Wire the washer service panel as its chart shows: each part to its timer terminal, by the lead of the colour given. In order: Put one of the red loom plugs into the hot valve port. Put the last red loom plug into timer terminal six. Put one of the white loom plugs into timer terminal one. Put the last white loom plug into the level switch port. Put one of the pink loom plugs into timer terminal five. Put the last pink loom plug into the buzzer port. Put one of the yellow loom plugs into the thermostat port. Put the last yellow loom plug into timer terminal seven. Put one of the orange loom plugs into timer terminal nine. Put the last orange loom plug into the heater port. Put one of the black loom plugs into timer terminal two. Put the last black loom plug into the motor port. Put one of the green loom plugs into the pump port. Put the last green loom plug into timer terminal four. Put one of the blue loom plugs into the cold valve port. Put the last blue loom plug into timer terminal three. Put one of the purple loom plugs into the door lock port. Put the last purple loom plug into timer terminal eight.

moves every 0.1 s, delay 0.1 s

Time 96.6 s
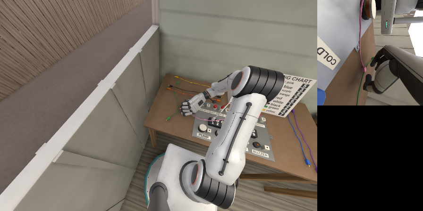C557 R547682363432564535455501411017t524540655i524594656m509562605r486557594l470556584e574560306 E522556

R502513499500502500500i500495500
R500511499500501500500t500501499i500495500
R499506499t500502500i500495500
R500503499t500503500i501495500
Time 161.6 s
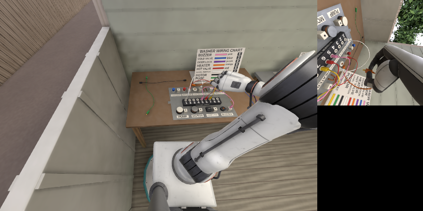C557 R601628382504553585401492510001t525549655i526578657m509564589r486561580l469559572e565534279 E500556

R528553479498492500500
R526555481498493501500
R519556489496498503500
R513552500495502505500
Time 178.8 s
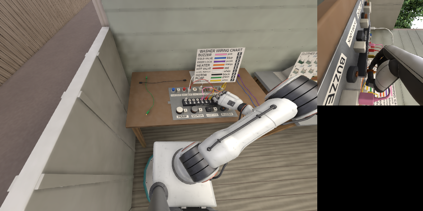C557 R624677385509556582406478526000t520551654i526579659m509564589r485561579l468559572e599561295 E500556

hold
Rt504515494i503483491
Rt499500500i500499500l500500501
R499499500t500499500i500501500l500500501
Rt500498500i500502500l501500500
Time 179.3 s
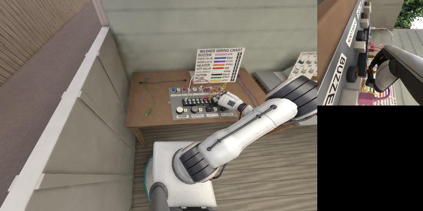C557 R625677385509556583406477525001t520550655i525580659m509564589r485561579l468559572e599561295 E500556

Rt501498499i500502499l501500500
Rt501497500i500502500
Rt502492500i499510498m500498506r500498505l501498503
R499499499t502487502i499514498m500497510l501498504
Rt502489500i499512498m500498511r501496506l501497508
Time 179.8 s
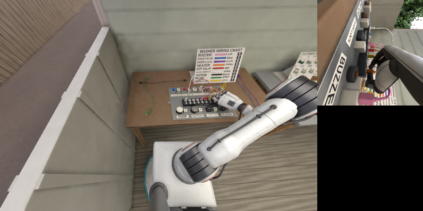C557 R625677385509555583406477525006t521547654i525583659m509564589r485561579l468559572e599561295 E500556

Rt501495500m499500509r500498508l501499505
Rt501500499i499504500
Rm500501503r500501505l501500502
Ri499503500m500500502r500500503l501500502
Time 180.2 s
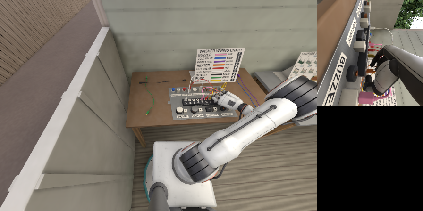C557 R625677385509555583406477525022t523536655i524595656m509561603r486557589l469556580e599561295 E500556

Rr500500503l500500502
Rl500500502
hold
Ri499502501l501499502
R497496495
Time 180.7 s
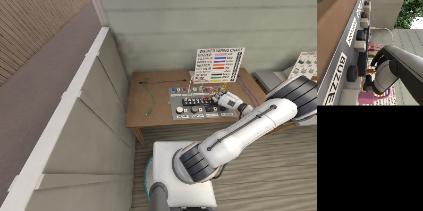C557 R625677385509555583406477525021t523536654i524596656m509562605r486557594l469556583e599561295 E500556

R497489488
R497483478500499499500
R498480468i500499500
R497477463500500500500
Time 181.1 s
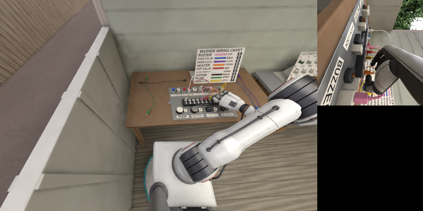C557 R624674382509555583406477525022t523536654i524598657m509562605r486557594l470555585e597557292 E500556

R498470463501502499500
R497460474502503496500i500499500
R496450491503503493500
R496443503504504491500
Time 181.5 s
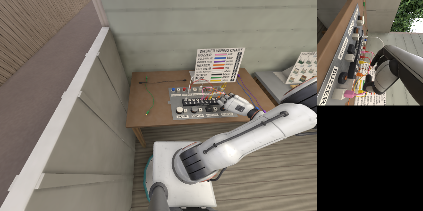C557 R624660366513553584406480527022t523536654i524597657m509562605r486557594l470555585e589546281 E500556

R496442507505504490500
R496445506505503490500
R496453505505502492500
R498466505504501494500
